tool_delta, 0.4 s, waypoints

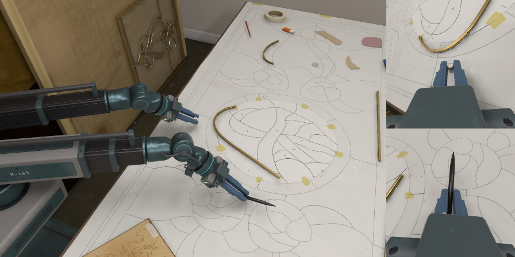R 147 834 578, 73 65 -20, -42 21 -88, 9. L 7 830 900, 73 64 26, -8 45 -89, 10. Camera 881, 0 70 72, 100 0 0

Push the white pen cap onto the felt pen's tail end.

R473436498533483489491 L533528500503505560490
